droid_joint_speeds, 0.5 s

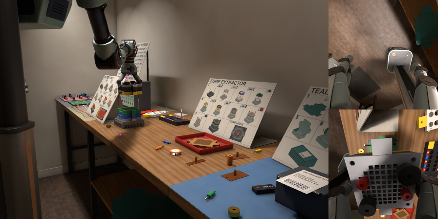R joints 28 0 80 0 -108 50, 559 -240 204, 0 0 -100, 64 -77 0, 93, tips 0 -55 146, 12 55 147, -12 55 147. L joints -5 24 123 27 -115 105, 367 309 222, 0 0 -100, 0 -100 0, 126, tips 0 75 145, 12 -74 147, -12 -74 147. Torso joints 892. Base. Camera -797 -615 350, 97 13 -18, 14 -99 0

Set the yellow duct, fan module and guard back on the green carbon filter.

[0.10, -0.07, -0.21, -0.06, 0.13, 0.03, 0.39, 0.000, 0.000, 0.000, 0.000, 0.000, 0.000, 0.000, 0.000, 0.000, 0.00, 0.00, 0.01, 0.00, 0.00, 0.00, 0.00, 0.000, 0.000, 0.000, 0.000, 0.000, 0.000, 0.000, 0.000, 0.000, 0.000, 0.000, 0.000, 0.000]
